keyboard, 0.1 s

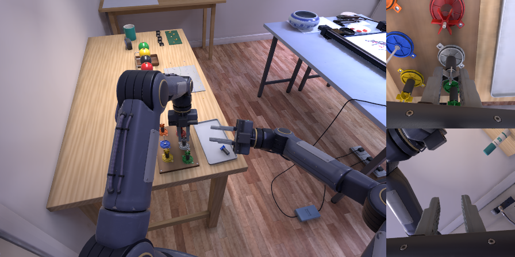R 68 527 474, -99 -4 11, -10 75 -65, 29. L -38 660 569, 2 96 -26, 100 0 7, 21. Camera 723, 0 73 69, 100 0 0

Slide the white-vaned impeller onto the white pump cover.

L> f2 x21
